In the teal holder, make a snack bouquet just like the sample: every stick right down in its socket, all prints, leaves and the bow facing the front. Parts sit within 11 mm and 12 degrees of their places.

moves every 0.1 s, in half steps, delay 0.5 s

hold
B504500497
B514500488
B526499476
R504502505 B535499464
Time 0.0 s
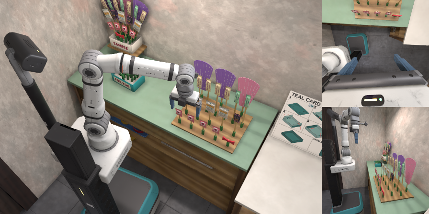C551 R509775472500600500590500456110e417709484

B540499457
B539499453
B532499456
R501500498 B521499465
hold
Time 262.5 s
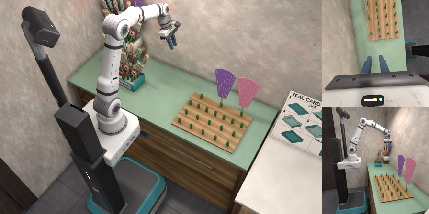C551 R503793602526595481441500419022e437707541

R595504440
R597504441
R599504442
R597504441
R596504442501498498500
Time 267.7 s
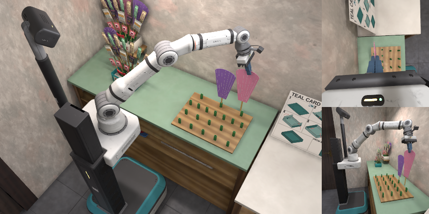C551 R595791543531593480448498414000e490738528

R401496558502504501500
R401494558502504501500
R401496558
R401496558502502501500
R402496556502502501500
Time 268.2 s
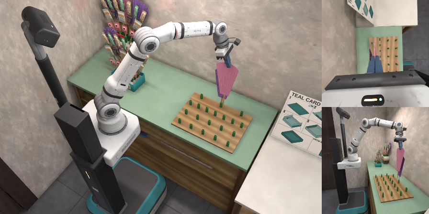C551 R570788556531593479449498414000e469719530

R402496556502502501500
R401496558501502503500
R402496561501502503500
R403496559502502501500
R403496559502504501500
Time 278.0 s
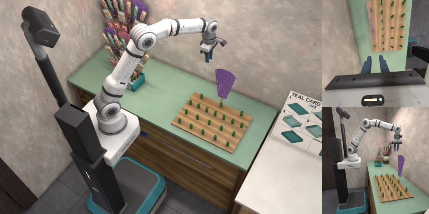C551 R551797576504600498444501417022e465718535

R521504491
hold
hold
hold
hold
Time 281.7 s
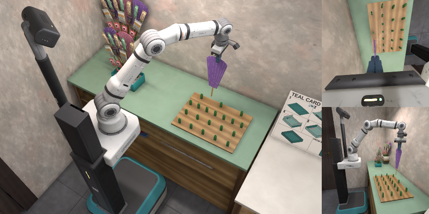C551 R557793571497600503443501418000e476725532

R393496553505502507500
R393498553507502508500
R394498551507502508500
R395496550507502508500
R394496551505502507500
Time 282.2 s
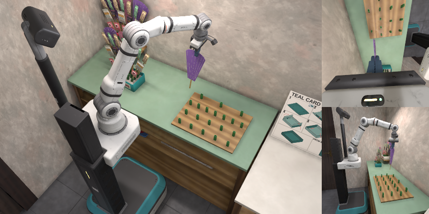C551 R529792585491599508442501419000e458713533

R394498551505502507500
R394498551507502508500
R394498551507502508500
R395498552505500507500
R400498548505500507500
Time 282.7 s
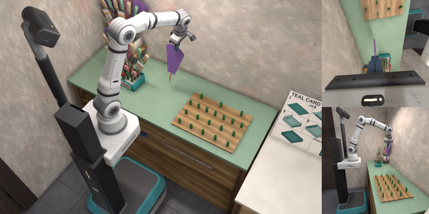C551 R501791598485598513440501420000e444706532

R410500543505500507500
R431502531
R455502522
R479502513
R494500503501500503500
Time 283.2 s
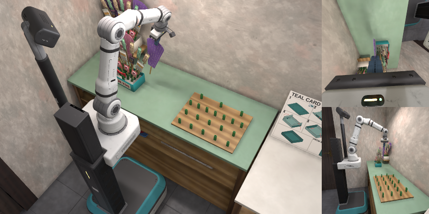C551 R473791612479596517439501421000e433703531

hold
hold
R500502500
R499504502
R496506502
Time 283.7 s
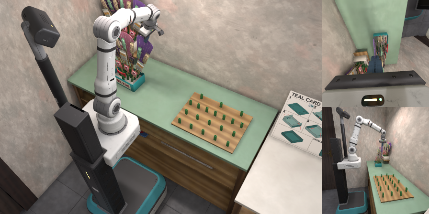C551 R460791618477595519439501421000e428703532

R495508504502500501500
R495508504
R496508502
R496510502
R496510502
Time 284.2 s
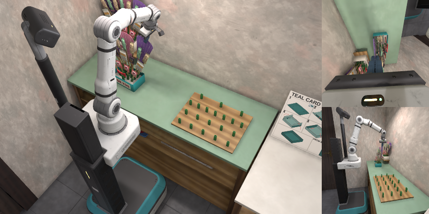C551 R460792618476595519439501421000e429703532

R496510502
R496510502
R498512503
R498512503
R497512501
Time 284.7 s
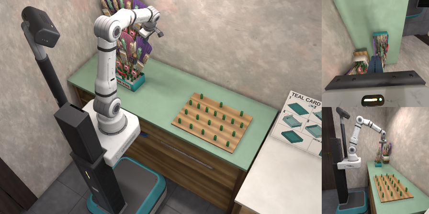C551 R458794619475595520439501421000e429703533

R497510501
R496510502
R496510502
R496512502
R496510502
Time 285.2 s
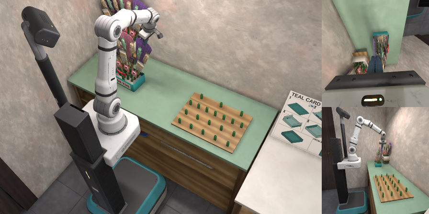C551 R458797620475595520439501421000e429703534

R496510502
R498510503
R499510502
R497510501
R497508501
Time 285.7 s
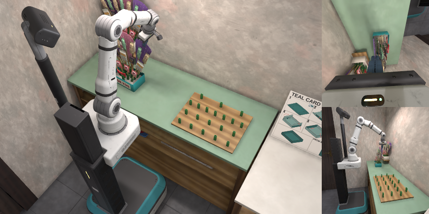C551 R457800620475595520439501421000e430704535

R497506501
R500500500
hold
hold
hold
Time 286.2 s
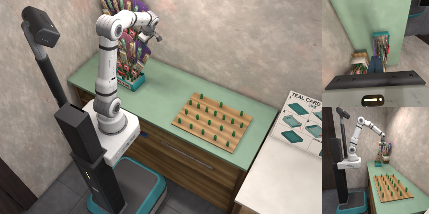C551 R456803621475595520439501421000e430704537

hold
hold
R500500500500500500513
hold
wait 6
R501496498
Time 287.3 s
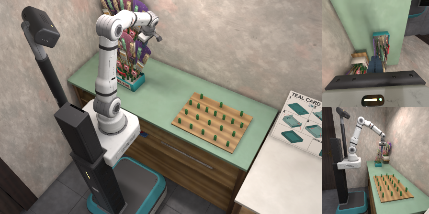C551 R456803621475595520439501421000e430704537

R504484498
R508468493
R511452490
R507442481498502499500
R495438469494502494500
R481436457492500491540
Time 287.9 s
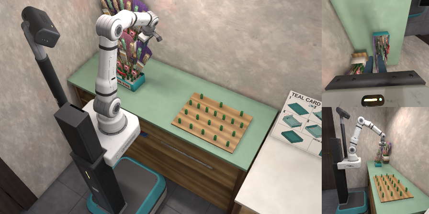C551 R456803621475595520439501421013e430704537

R464436442487498486540
R454438432485500482540
R449442429483500481540
R448446430485500482540
R456452437486500485540
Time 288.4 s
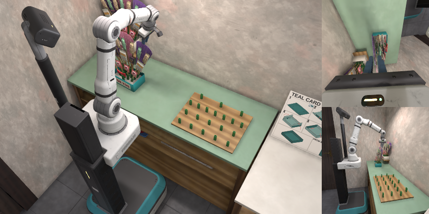C551 R458791617477596519438500421013e427702530

R463460448487500486540
R473472463490498489540
R481482477494498494540
R493492489497500498532
R498498496
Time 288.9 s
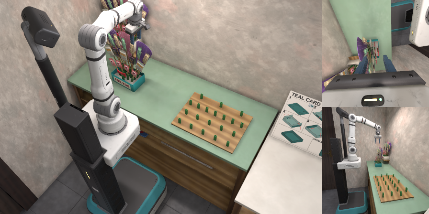C551 R446775600492599507439501421050e415698512

hold
hold
hold
hold
hold
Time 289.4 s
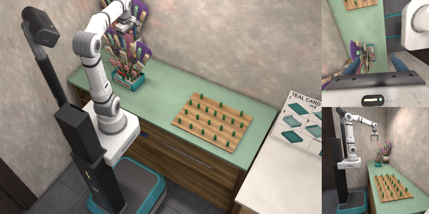C551 R440768591500600500439500421095e412698503

hold
hold
hold
hold
hold
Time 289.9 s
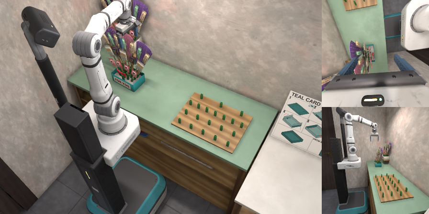C551 R440768591500600500439500421109e412698503

hold
hold
hold
hold
hold
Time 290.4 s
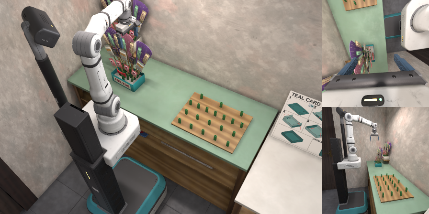C551 R440768591500600500439500421109e412698503

done
